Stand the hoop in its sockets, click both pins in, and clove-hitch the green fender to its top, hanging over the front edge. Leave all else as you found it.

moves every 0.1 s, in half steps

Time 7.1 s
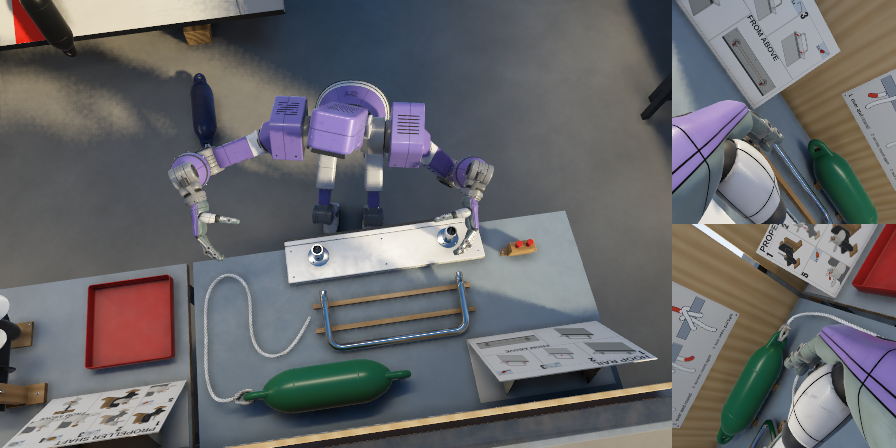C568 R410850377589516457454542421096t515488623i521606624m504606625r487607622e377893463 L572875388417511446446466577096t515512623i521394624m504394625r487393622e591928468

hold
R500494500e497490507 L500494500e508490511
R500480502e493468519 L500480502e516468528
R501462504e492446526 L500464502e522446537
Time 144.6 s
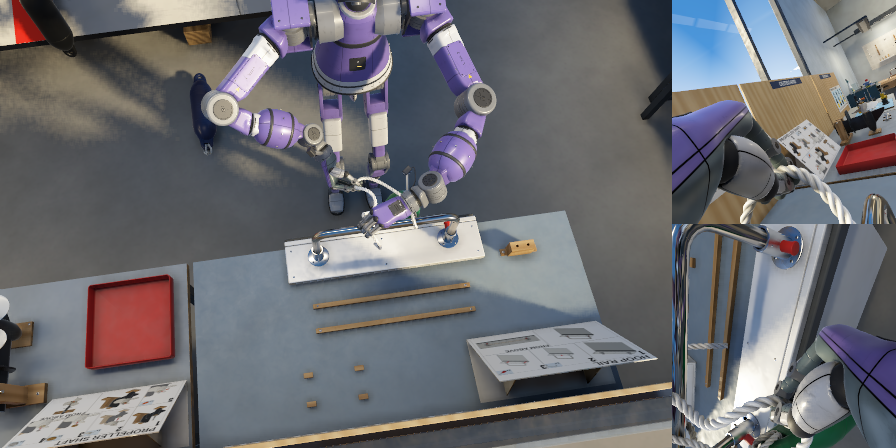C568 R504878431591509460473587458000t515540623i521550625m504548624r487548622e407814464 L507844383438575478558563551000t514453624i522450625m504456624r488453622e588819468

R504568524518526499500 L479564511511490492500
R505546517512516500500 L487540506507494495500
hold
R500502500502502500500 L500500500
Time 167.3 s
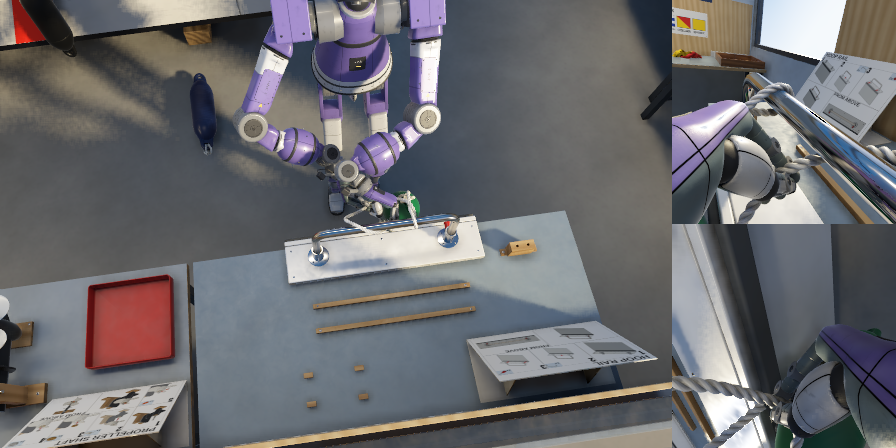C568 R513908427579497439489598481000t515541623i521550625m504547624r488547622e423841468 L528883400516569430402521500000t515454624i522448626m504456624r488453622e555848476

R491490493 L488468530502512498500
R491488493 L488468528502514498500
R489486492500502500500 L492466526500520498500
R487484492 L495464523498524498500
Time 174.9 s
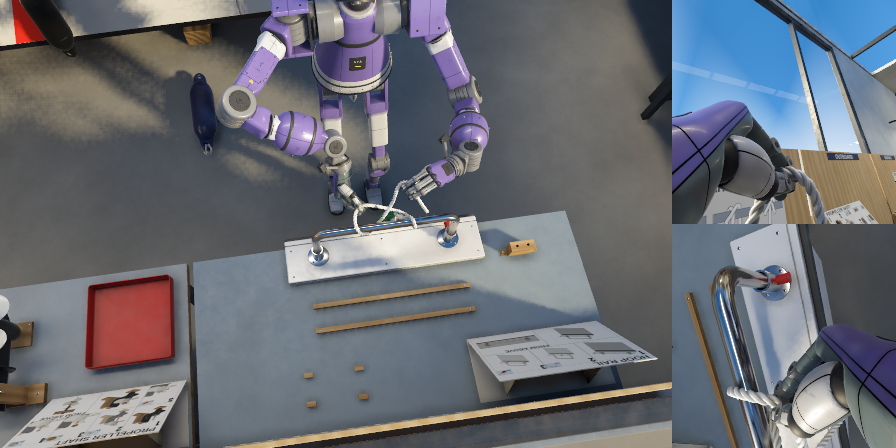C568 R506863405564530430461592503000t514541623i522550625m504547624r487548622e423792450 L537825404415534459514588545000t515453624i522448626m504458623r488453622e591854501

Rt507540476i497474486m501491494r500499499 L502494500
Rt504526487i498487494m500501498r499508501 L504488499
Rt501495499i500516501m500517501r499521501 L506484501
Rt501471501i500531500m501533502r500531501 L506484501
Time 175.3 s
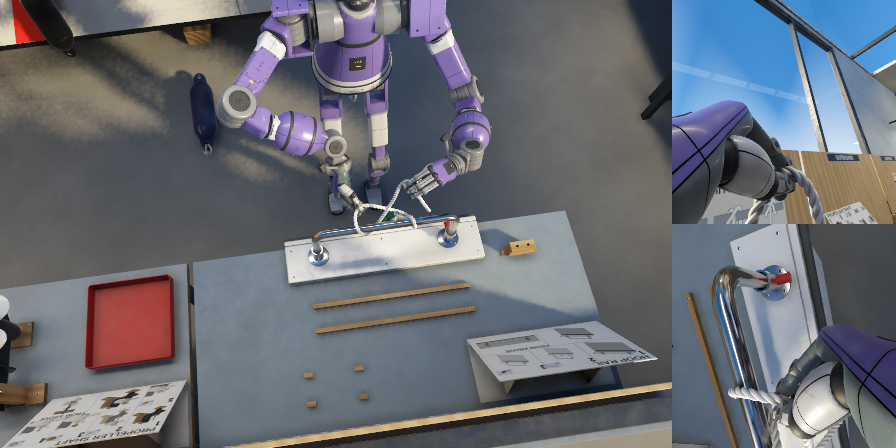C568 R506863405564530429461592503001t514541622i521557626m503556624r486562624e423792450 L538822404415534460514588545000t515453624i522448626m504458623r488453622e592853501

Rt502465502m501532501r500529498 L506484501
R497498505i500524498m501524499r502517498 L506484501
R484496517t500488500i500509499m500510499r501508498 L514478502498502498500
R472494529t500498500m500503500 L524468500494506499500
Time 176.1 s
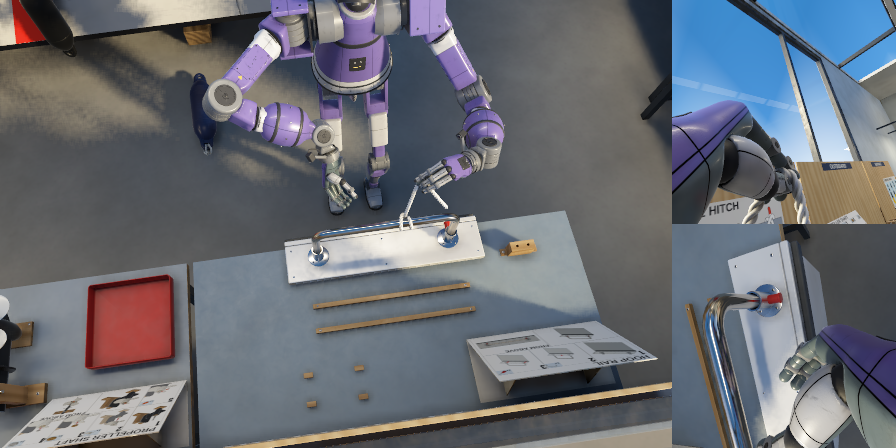C568 R497861413567530432459591499060t515509625i521584625m504584626r488585622e414791455 L546813404414534463519590539000t514453624i522448626m505458623r488453622e596848497

R480498527489482510500 L535446507492508501500
R484498525488480512500e474506518 L538438508492508501500
R486500524486478514500e473514520 L540430510492508501500
R505498503502504498500e504500497 L499496508500500500500m501506496
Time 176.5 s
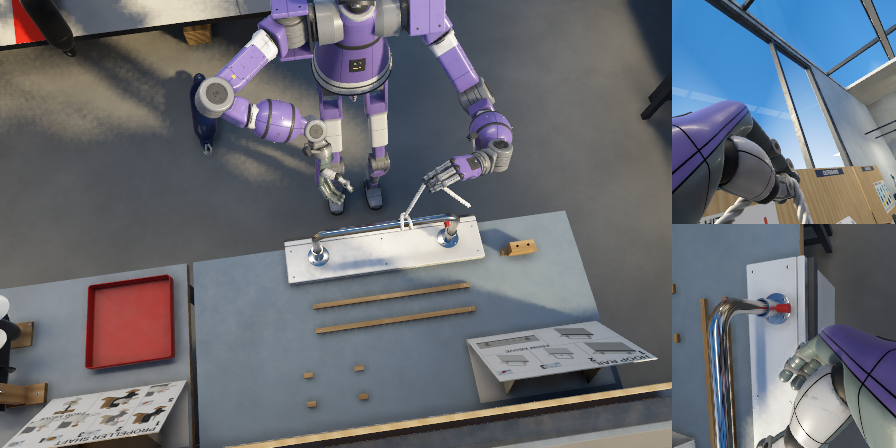C568 R493861417573530438453587486060t515509625i521584625m504584625r488585622e408793459 L550810403412534466522592533000t514458625i521452625m505462621r488453622e597845493

Re516492487
hold
Lt507454472
R498500498 L502496500
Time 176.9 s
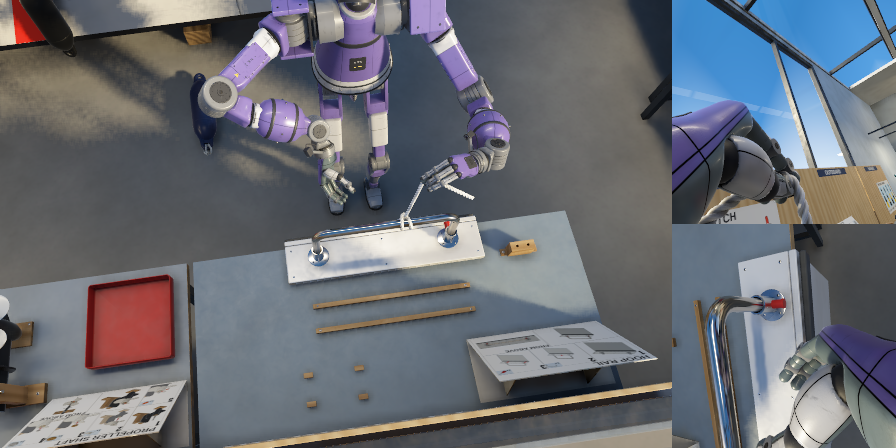C568 R495861416570529435455589492060t515509625i521584625m504584625r488585622e410792458 L549811404413533465521591535000t514456625i522451625m505461622r488453622e597846494

R498500500 L500498502
hold
L503500504
L502502502
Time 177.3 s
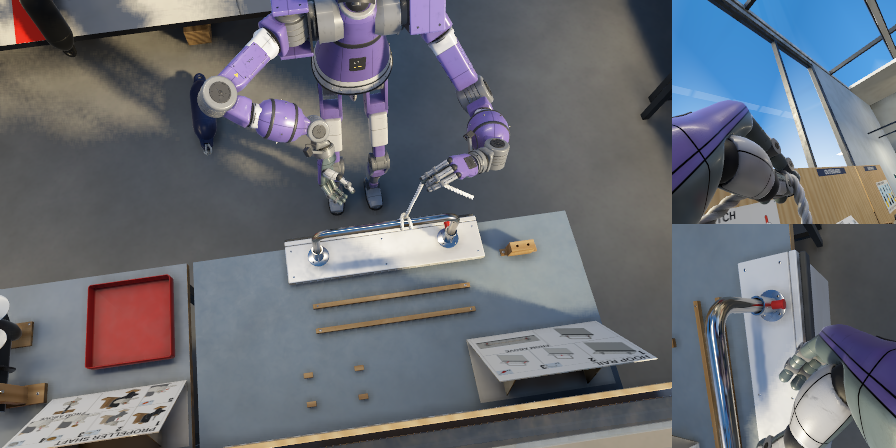C568 R495861416570529435455589492060t515509625i521584625m504584625r488585622e410792458 L549812404413534465521591535000t514456625i522450625m505460622r488453622e597846494

L500502500
L500502500
hold
hold
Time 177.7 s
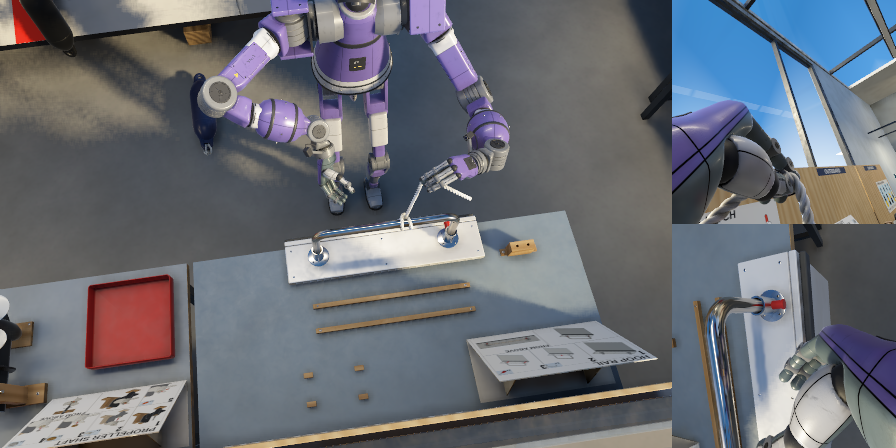C568 R495861416570529435455589492060t515509625i521584625m504584625r488585622e410792458 L549812404413534465521591535000t514455625i522450626m505460622r488453622e597846494

hold
hold
R497498507494492503500 L502510471506494489500
R492498513491486507500 L503522443513490480500
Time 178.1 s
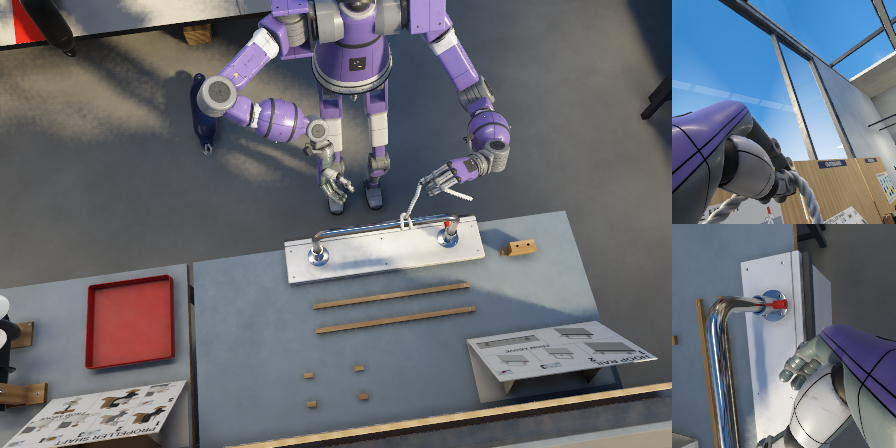C568 R495861417571529436455589490060t515509625i521584625m504584625r488585622e410792458 L549813402414537464523590537000t514455625i522450626m505460622r488453622e597845493

R490500516489482510500e480508515 L504528431516486475500
R490500516490482512500e477516520 L504534431516486475500
R490500516488482512500 L502540435516486473500
R490498516487482510500 L501542443516486475500
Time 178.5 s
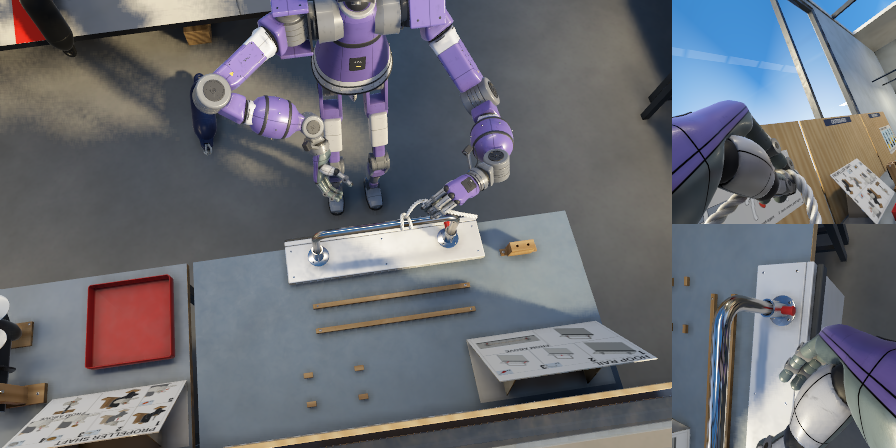C568 R493861421577530444450583475060t515509625i521584625m504584625r488585622e406794462 L550822386427557462535579551000t514455625i522449626m505460622r488453622e598836485

R491502518489482510500 L502554447516486475500
R490498516489482510500 L501556453513488478500
R490498514489482510500 L502558457513488478500
R490498516489482510500 L500562458513488478500
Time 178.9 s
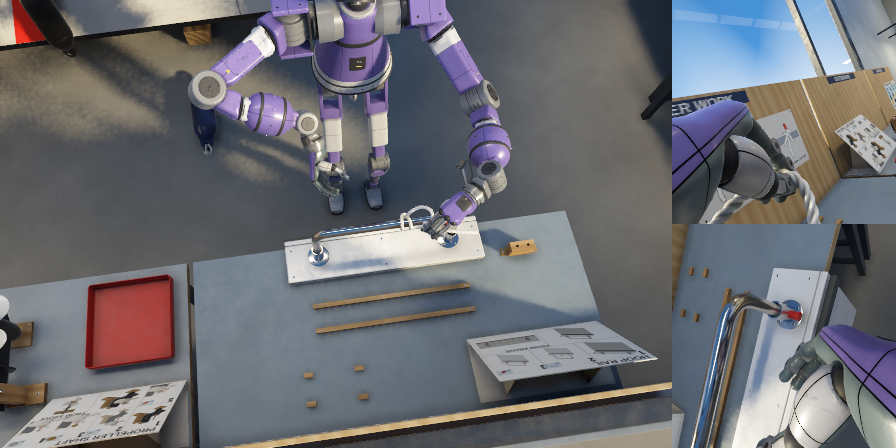C568 R491861424582532452448577462060t515509625i521584625m504584625r488585622e402794465 L551835376440571463542567562000t514455625i522449626m505460622r488453622e596832479

R490498516487482510500 L500562460513488478500
R490500514489484510500 L500562460513490480500
R495500509493490507500 L500560460513490480500
L498558462513490480500
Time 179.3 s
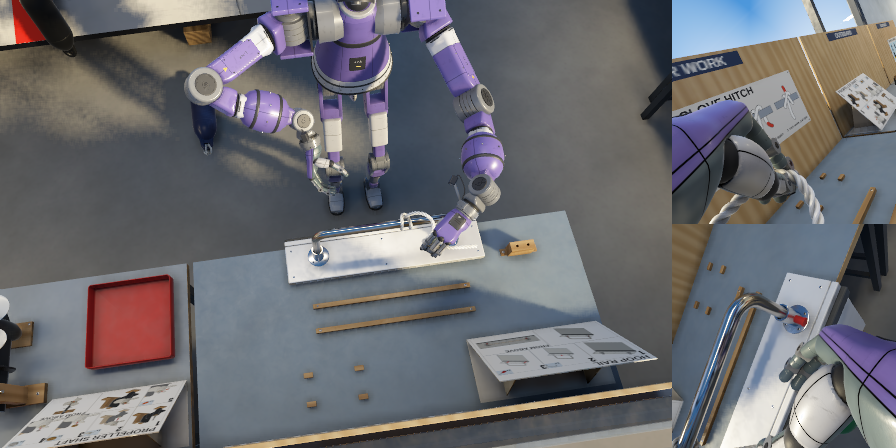C568 R489861427584534458448571453060t515509625i521584625m504584625r488585622e399793467 L551848368454582467546554571000t514455625i522449626m505460622r488453622e590828473

L500536476508492487500
hold
hold
hold
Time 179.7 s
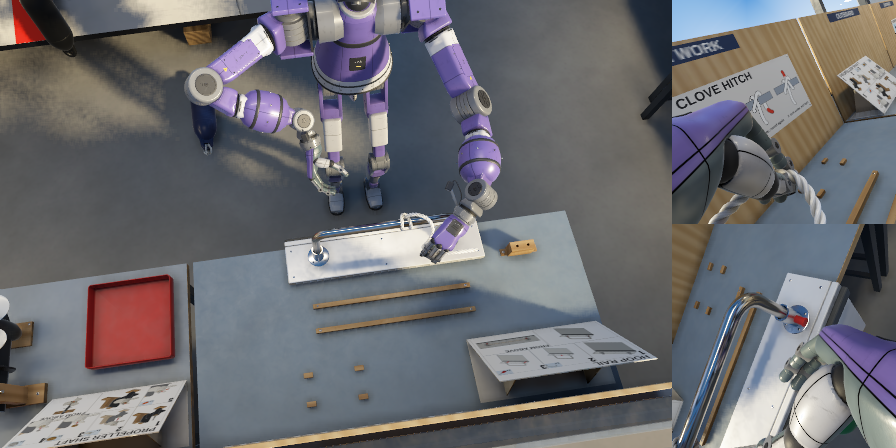C568 R489861427584534458448571453060t515509625i521584625m504584625r488585622e399793467 L552851366458585468546550573000t514455625i522449626m505460622r488453622e587826470

hold
hold
hold
hold
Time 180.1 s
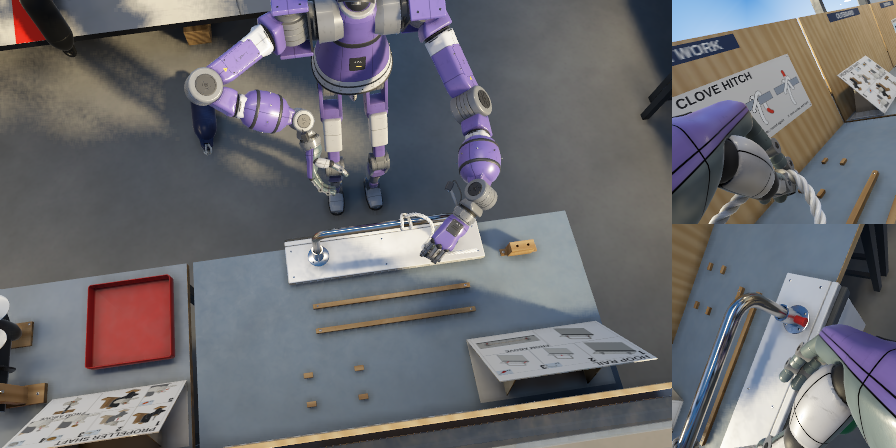C568 R489861427584534458448571453060t515509625i521584625m504584625r488585622e399793467 L552851366458585468546550573000t514455625i522449626m505460622r488453622e587826470

hold
L500500500
hold
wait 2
Lt506461477i496524487m501503497r500498500
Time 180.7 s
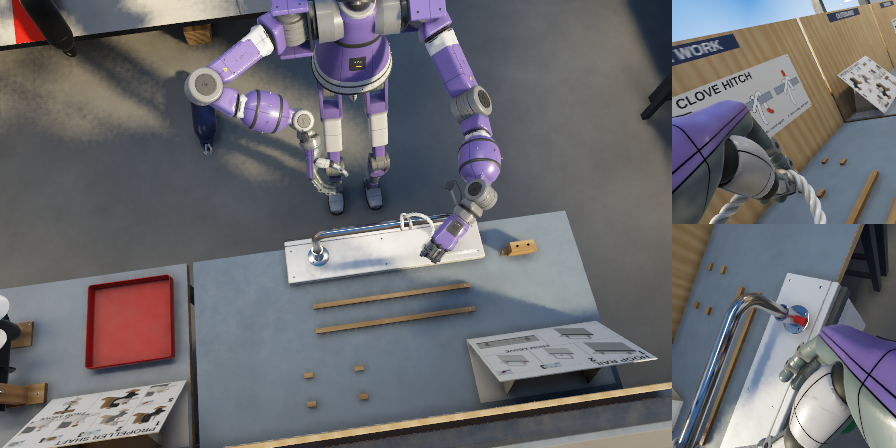C568 R489861427584534458448571453060t515509625i521584625m504584625r488585622e399793467 L552851366458585468546550573000t514455625i522449626m505460622r488453622e588826470

Lt503485492i499506497m499490502r500492500
Lt501515500i500484501m498472505r499481501
Lt502522501i500480501m498469505r499476500
Lt500533502i500479500m500474504r500481500
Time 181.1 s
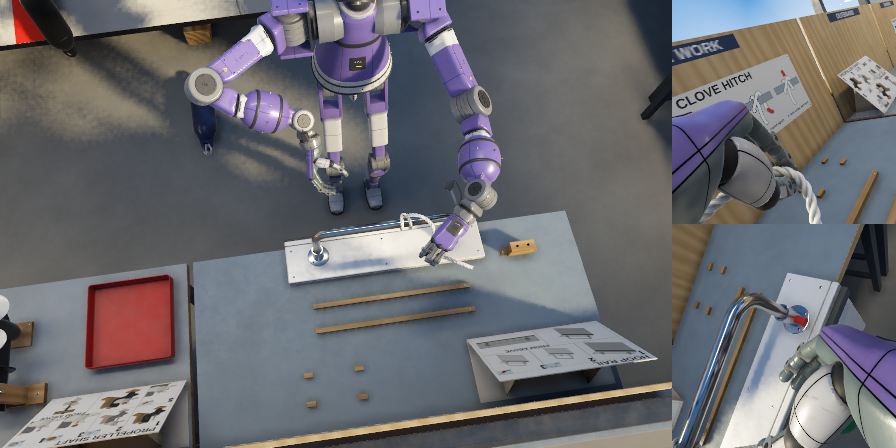C568 R489861427584534458448571453060t515509625i521584625m504584625r488585622e399793467 L552851366458585468546550573009t516462624i522438626m502438626r487436622e587826470

Lt500520501i499487499m502488500r501490499
Lt499509500i499495499r501495500
Lt500501500m501498499r500498500
hold
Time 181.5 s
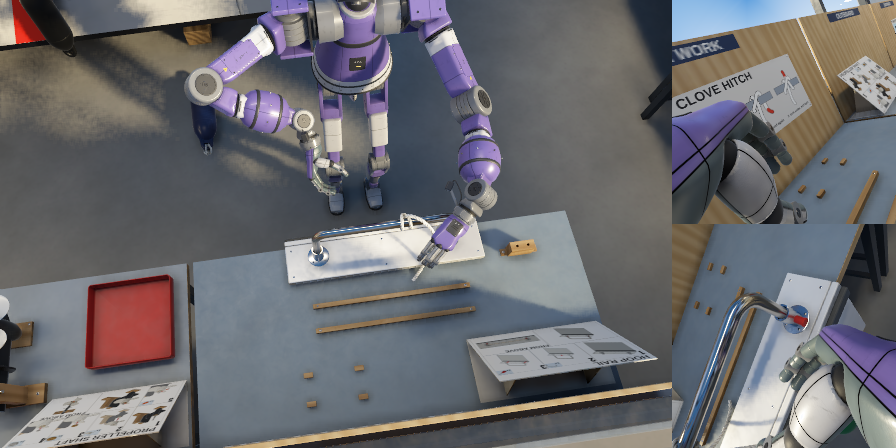C568 R489861427584534458448571453060t515509625i521584625m504584625r488585622e399793467 L552851366458585468546550573041t515481625i521425626m504426626r488425622e587826470

hold
Rt500494500i500506500m500506500r500506500 L500484500t500504500i500496500m500496500r500496500
Rt500489500i500512500m500512500r500511500 L502456502t500509500i500491500m500490500r500490500
Rt500484500i500516501m500516500r500516500 L503432504t500515500i500486500m500485500r500485500e516482500
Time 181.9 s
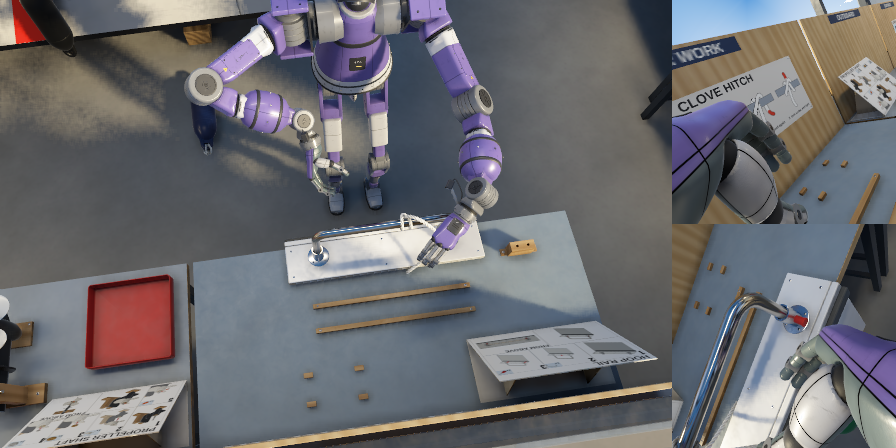C568 R489861427584534458448571453066t515506625i521587625m504587625r488588622e399793467 L552849366458585468546550573044t515483625i521424626m504424625r487423622e589824470

Rt500484498i500513500m500517500r500516500 L503428504t500517500i500483500m500483500r500483500
Rt500489498i500509499r500511500 L503428506t500518500i500482500m500482500r500483499
Ri500505499 L507430509t500518498i500483498m500482500r500483499
Ri500503499 L513440522499498504500
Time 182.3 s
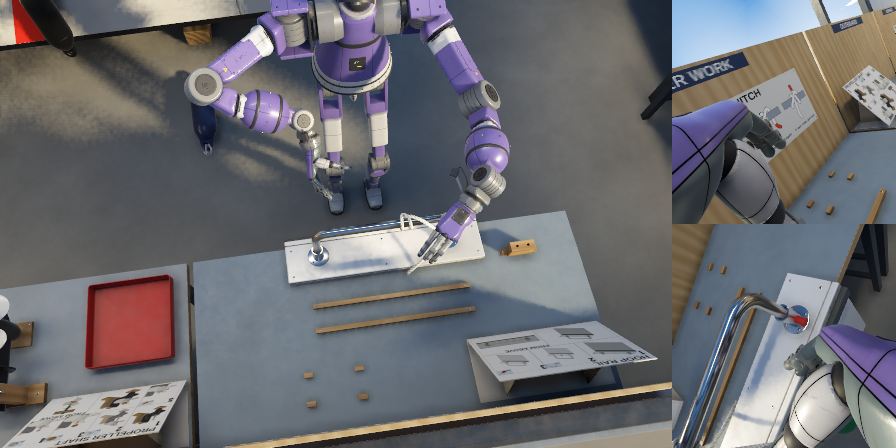C568 R489861427584534458448571453096t515488623i521604625m504606626r488606622e399793467 L553832367458585468546550573092t515506625i521399626m504400626r487400622e592819470

L520452539497494509500r500493500
L529464560498490512500
L536474575498490514500
L539478585496490517500
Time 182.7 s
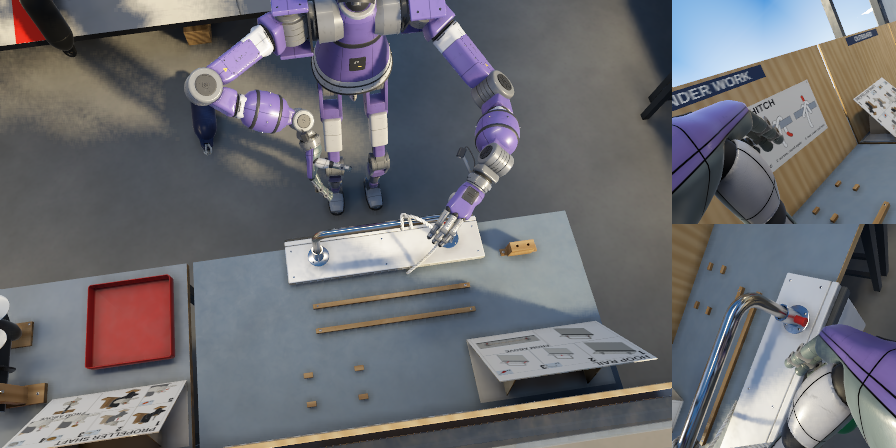C568 R489861427584534458448571453096t515488623i521606624m504606625r488607622e399793467 L558823378454581463537555575096t515512623i521395624m504393625r487393622e605822481

L539482585497488519500
L532482576498490516500e572478588
L523486559498494512500e572428576
L523490547500494510500e560412564
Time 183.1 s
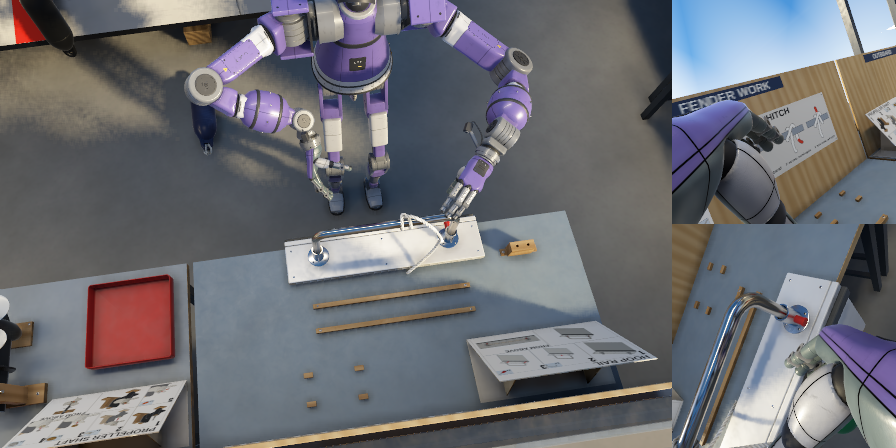C568 R489861427584534458448571453096t515488623i521606624m504606625r488607622e399794467 L564820394449575458526560576096t515512623i521394624m504393625r487393622e620817499

L525492543500494510500e543430558
L526492553500492510500e534450564
L533484570498490512500e533456586
L537480581498490516500
